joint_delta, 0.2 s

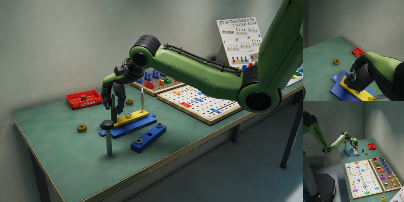R joints 5 17 104 -73 31, 519 -288 842, 5 2 -100, 89 -45 4, 26, tips 16 25 124, 24 68 126, 7 65 125, -11 42 58. Torso joints 747. Base. Camera 208 303 1174, 28 -86 -42, -95 -32 2

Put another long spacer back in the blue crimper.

R502510520474516507t500498500i500503500m500505501r501499505 B500500500
